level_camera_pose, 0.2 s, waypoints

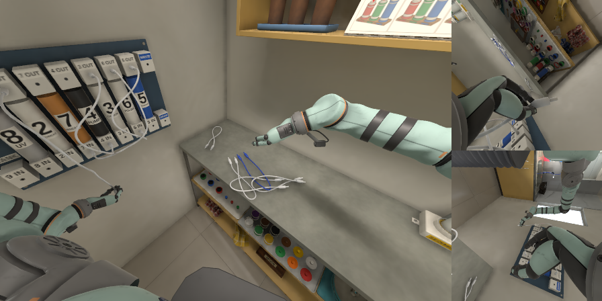R 115 308 398, -39 66 64, -85 0 -53, 27, tips 13 12 104, 13 67 105, 5 37 62. L -471 540 366, -25 30 92, -96 -18 -20, 2, tips 12 -31 104, 18 -48 106, 3 -43 104. Base. Head 20 40. Camera 1502, -1 66 75, 100 1 0
R529577350461566564415500447027t500500500i500500500m500500500 L382635341475530592404482480002t500500500i500500500m500500500 B500500500 E500500

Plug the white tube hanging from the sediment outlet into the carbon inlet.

L382635341475530592404482480000t503481493i499514494m500504499
